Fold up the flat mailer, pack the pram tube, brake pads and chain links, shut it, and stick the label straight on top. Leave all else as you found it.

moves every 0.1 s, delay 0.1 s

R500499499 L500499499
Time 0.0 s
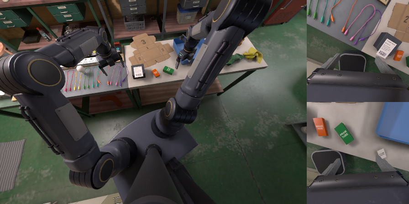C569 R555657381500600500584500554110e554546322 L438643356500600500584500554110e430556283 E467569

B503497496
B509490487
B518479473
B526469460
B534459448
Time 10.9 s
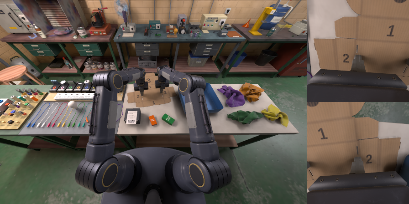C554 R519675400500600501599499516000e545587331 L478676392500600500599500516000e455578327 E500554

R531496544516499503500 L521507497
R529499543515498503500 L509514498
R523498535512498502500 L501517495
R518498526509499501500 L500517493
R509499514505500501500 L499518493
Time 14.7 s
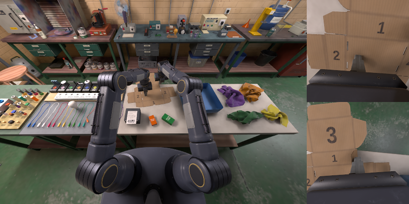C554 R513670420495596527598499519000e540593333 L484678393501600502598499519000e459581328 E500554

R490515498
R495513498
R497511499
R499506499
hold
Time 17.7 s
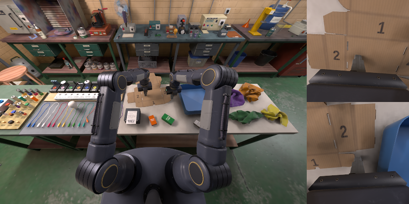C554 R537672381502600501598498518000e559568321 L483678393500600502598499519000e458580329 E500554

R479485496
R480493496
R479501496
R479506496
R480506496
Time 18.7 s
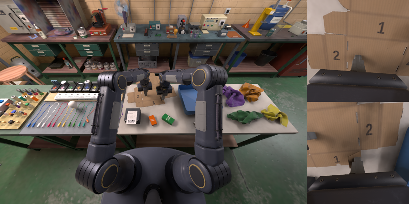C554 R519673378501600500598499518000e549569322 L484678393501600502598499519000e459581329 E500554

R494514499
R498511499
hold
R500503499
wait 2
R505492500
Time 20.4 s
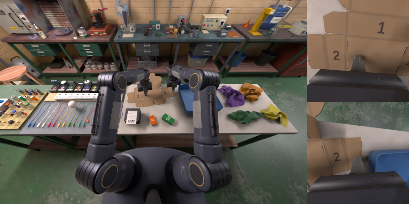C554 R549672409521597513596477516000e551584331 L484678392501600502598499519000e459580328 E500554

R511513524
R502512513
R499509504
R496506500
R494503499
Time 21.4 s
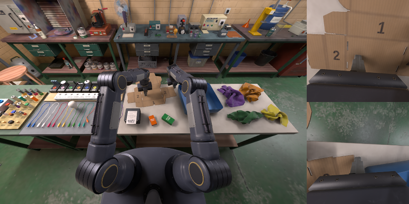C554 R549677415524596516595473515000e548593334 L484678392500600502598499519000e458580328 E500554

R490481497
R485478496499499503500
R480480496499499506500
R479485495498499508500
R479493495498499510500
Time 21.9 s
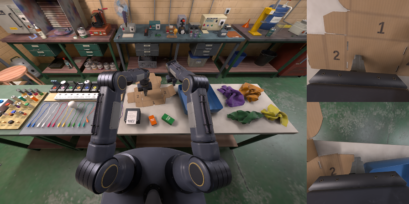C554 R544667414520597515596478516000e547587332 L484678393500600502598499519000e458580329 E500554

R478503495497499513500
R476510495497498515500
R473515494497498513500
R472520494497498510500
R483528496497499506500
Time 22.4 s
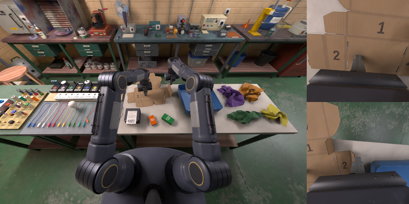C554 R535667413502599512598496518000e550589333 L484678393500600502598499519000e458581329 E500554

R500522500
R509521501501500498500
R510520501501500496500
R502513500500500499500
R496506499500500503500
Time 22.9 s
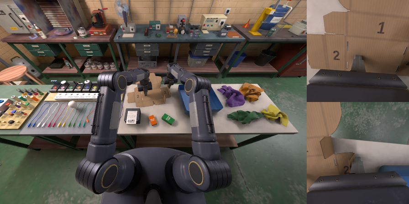C554 R536678413502599511598496519000e551593334 L484678393501600502598499519000e458580328 E500554

R494499498500500504500
R495494498
R492484498
R488474497
R479470495
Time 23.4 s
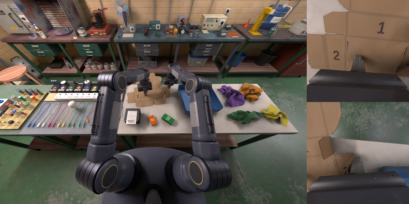C554 R535674412499599511598499518000e551590333 L484678392500600502598499519000e458580328 E500554

R473471494
R478482495
hold
hold
hold
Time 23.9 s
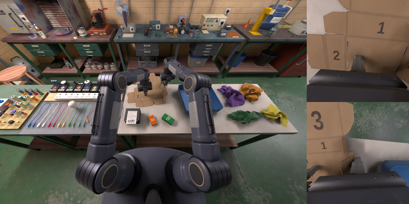C554 R528665411499599511598499518000e548586332 L484678393500600502598499519000e459580328 E500554

R500489496
R502477492
R503463488500498500500
R500461485499494499500
R487472484499482499500e504483490
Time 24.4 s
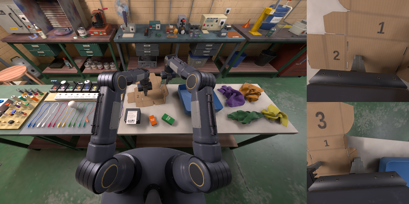C554 R528653407498599511598499522000e550577327 L484678393501600502598499519000e458580328 E500554

R475492484498470498500e500494496 L499516494
R469506485498463497500 L499506496
R469511486498461497540 L496495499
R475515488498462498540 L483488507
R481518490498462498540 L468483518
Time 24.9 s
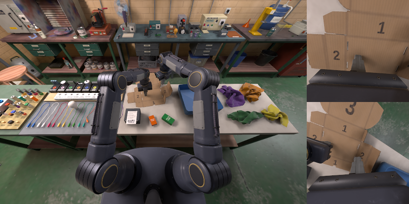C554 R515654399497600506567497574000e548577326 L481676393500600500598500519000e457580328 E500554

R487525493498462497540 L457488522501500500500
R490529496498462497540 L453494524503500501500
R492532497498462498540 L452499523505500501500
R493531497499463498528 L454502522506500501500
R494527497499468498500 L466507517505500501500
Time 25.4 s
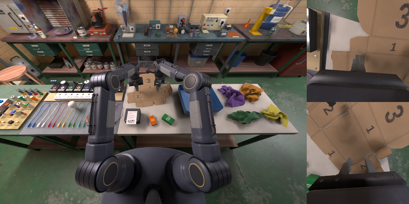C554 R510667397499600501513499599056e546586331 L461673403500600505598500519000e447584330 E500554

R496522497499475498500 L479511512
R498519499499485499500 L492509506
R499519498500493500500
R500520497
R502518495
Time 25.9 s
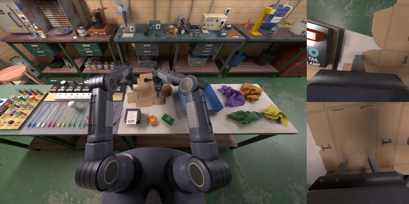C554 R508678397500600500481500598063e545592333 L453677408499600508598500519000e445588331 E500554

R502517495 L500500499
R502518495
hold
hold
hold
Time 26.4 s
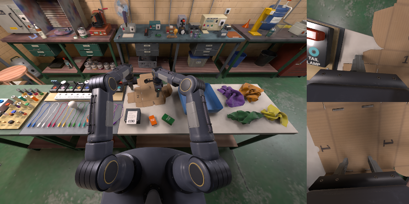C554 R508678397500600500481500598061e545592334 L453677409499600508598500519000e445588332 E500554

hold
L501499500
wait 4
L501499500500501500500
L501502500
L502505500
L503506500
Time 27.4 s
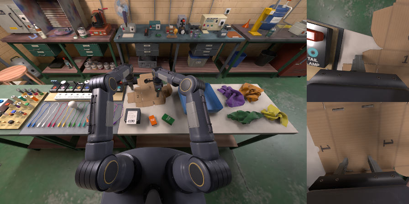C554 R508678397500600500481500598061e545592334 L454678409499600508598500518000e445589333 E500554

L505503500
L508501501
L509499501
L508497501
L508493501
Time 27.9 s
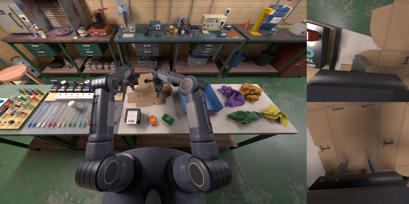C554 R509678397500600500482500598061e546592334 L455678409498600508598501518000e447590333 E500554

L510486501
L512480501
L517478502
L521480502
L522486503
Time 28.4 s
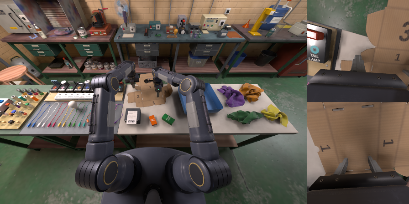C554 R509678397500600500482500598061e546592334 L460668410497600508598501518000e449587332 E500554

L521493502
L521502502500500499500
L519505503
L520506503
L520506503
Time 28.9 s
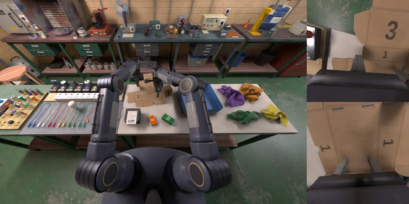C554 R508678397500600500482500598061e545592334 L468669412498600508598500518000e454590333 E500554

L521508503
L520511504
L516514503
L511514502
L506513501
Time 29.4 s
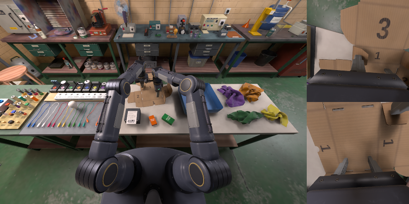C554 R508678397500600500482500598061e545592333 L477675413498600508598500518000e460597335 E500554

L503511500
hold
hold
hold
L495491498
L488481497
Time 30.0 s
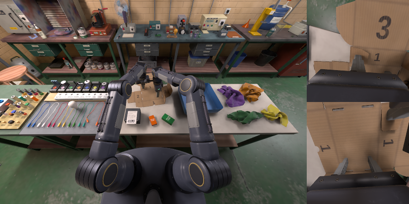C554 R508678397500600500482500598061e545592333 L476675413499600508598500518000e460598335 E500554

L476477492
L468483485499500500500
L469493469498500500500
L477502453497500500500
L485506439497500499500
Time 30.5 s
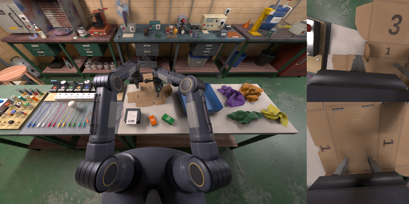C554 R508678397500600500482500598061e545592333 L464670402499600506598500518000e450579328 E500554

L491508432497500499500
L495509432496500500500
L496509438496500500500e488474477
L497510452497500500500
L500512468
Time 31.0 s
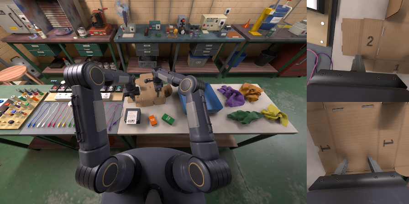C554 R508678397500600500482500598061e545592334 L461675370500600502598500518000e443562316 E500554

L502512483498500500500
L502510494
L503507500
L506503501
L508501501
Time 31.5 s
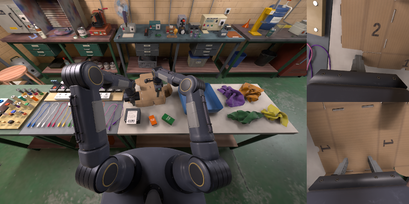C554 R508678397500600500482500598061e545592334 L462678367500600500598500519000e444563316 E500554

L508500501
L508498501
L508495501
L509488501
L511481502
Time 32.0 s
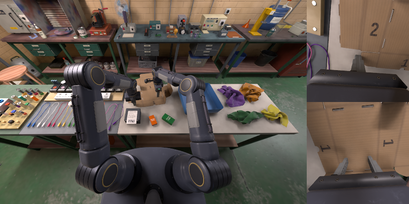C554 R509678397500600500482500598062e546592334 L464676367498600499598502519000e445562316 E500554

L516478503
L520479504
L522484504
L522492504
L522501504
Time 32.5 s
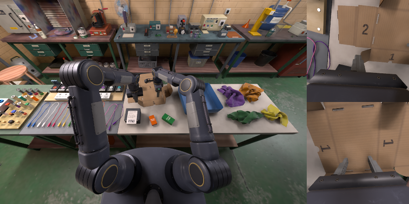C554 R509678398500600500482500598062e545592334 L470667369499600500598501518000e448559313 E500554

L520507504
L520505504
L521505503
L521508503
L521511503
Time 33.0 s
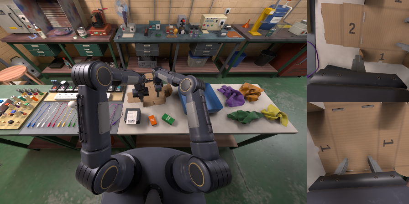C554 R508678397500600500482500598062e545592334 L481671371500600500598500518000e453562316 E500554

L517514503
L512514502
L506513501
L503511500
L501507500
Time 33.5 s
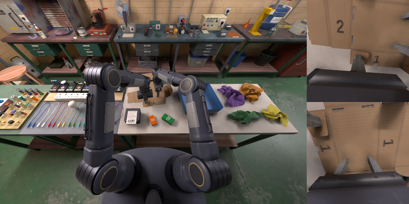C554 R508678397500600500482500598062e545592334 L485677371500600500598500518000e458567319 E500554

hold
hold
L496493499
L490483498
L479478498
L469482498
